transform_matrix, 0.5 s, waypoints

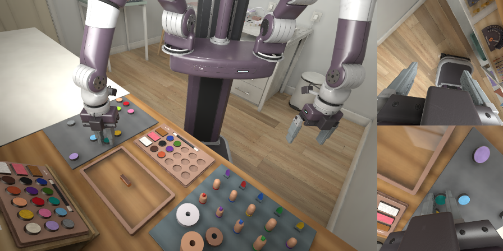R 409 -410 766, -1 0 -100, -1 -100 0, 24. L 430 237 825, 0 0 -100, 0 -100 0, 94. Base. Camera 901 -189 1265, -76 7 -65, 2 100 8
right matrix: 1.000 -0.008 -0.010 0.409 -0.008 -1.000 0.004 -0.410 -0.010 -0.004 -1.000 0.766; gripper: 0.024
left matrix: 1.000 0.000 -0.002 0.430 0.000 -1.000 0.000 0.237 -0.002 0.000 -1.000 0.825; gripper: 0.094
base: 0.000 0.000 0.000

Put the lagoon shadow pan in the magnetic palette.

right matrix: 1.000 -0.008 -0.009 0.415 -0.008 -1.000 0.003 -0.363 -0.009 -0.003 -1.000 0.800; gripper: 0.000
left matrix: 1.000 0.000 -0.001 0.430 0.000 -1.000 0.000 0.237 -0.001 0.000 -1.000 0.825
